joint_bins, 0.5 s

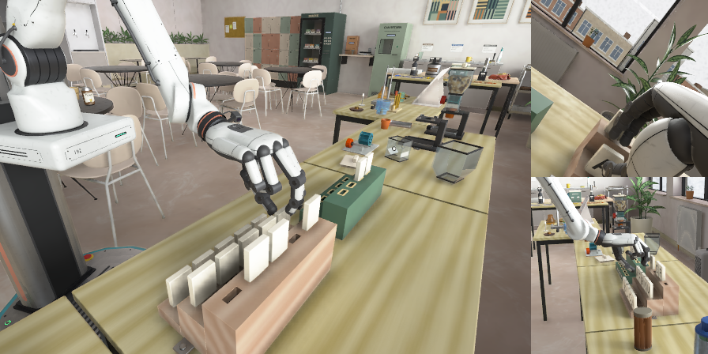R joints 8 34 116 33 -42 -1, 750 -132 133, 42 -17 -89, 82 -33 46, 34, tips 21 38 176, 34 94 178, 9 94 178, -14 57 94, -30 55 84. Torso joints 533. Base. Camera 838 -606 418, -22 88 -43, 97 26 2

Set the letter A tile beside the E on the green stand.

127 136 125 131 122 131 32 128 132 128 128 121 128 128 122 128 128 128 128 128 128 128 128 128 128 128
